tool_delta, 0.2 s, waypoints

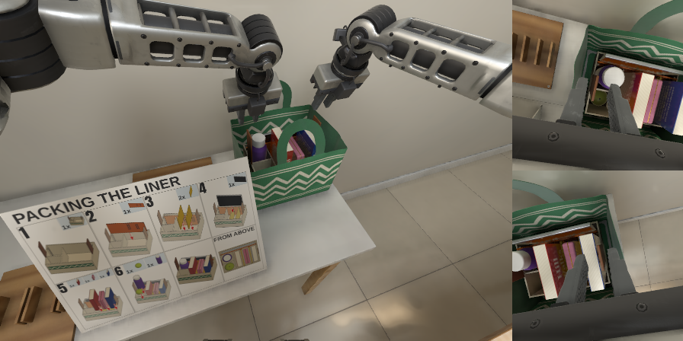R 175 319 502, -11 92 37, 95 -1 31, 26. L -20 319 439, -12 92 37, 95 0 31, 26. Base. Head 0 50. Camera 575, 0 77 64, 100 0 0

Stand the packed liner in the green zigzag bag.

R515501454500500500500 L515501454500500500500 B500500500
